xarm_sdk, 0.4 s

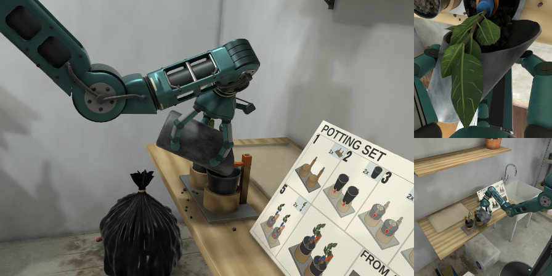R 522 -118 1058, -17 28 -94, -75 -66 -6, 102, tips 0 -74 150, 47 27 153, -44 25 153. Base. Camera -69 -717 1367, 68 66 -32, 71 -70 7
arm.set_servo_cartesian([521.8, -117.9, 1057.6, -176.1, 18.8, -47.1])
arm.set_gripper_position(589)
arm.move_thumb(0.0, -73.9, 150.2)
arm.move_index(46.6, 26.9, 152.8)
arm.move_middle(-44.1, 25.5, 153.2)
base.move(0.0, 0.0, 0.0)

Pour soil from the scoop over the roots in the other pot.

arm.set_servo_cartesian([521.7, -118.0, 1058.5, -176.0, 18.9, -47.1])
arm.set_gripper_position(503)
arm.move_thumb(0.0, -47.4, 152.2)
arm.move_index(33.8, 19.2, 151.2)
arm.move_middle(-33.8, 19.1, 151.3)
